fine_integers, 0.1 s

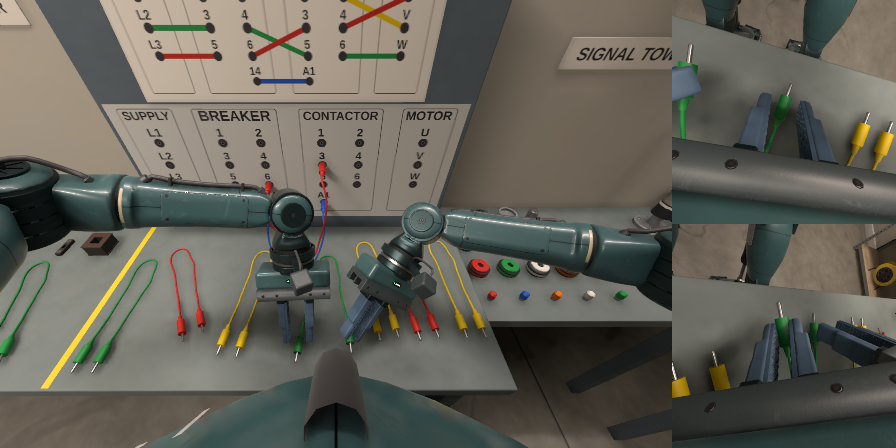R 310 -27 57, -54 54 -64, -6 74 67, 12. L 312 63 46, -49 -2 -87, -5 100 0, 26. Base. Head 0 44. Camera 111 0 492, 72 0 -69, 0 -100 0
31033,-2682,5666,3485,-24375,-9136,1199,31178,6342,4594,668,-26258,139,2644,0,0,0,3,7673

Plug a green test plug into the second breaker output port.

31022,-2671,5678,3488,-24382,-9108,23,31192,6359,4505,448,-26271,91,2644,13,-2,-1,10,7667
